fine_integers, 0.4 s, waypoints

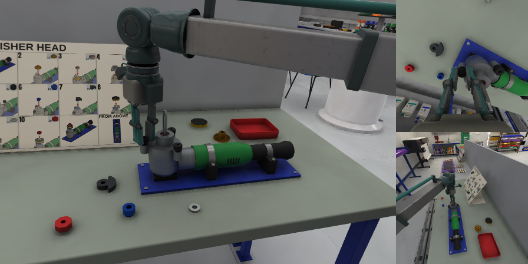R 808 -562 119, 0 0 -100, -88 -48 -1, 18. Base. Camera 846 -4 403, -25 -86 -44, -97 25 7
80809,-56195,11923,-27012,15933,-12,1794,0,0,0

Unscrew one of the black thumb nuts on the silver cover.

80809,-56195,11923,-31416,-891,47,1512,-55,1,-1
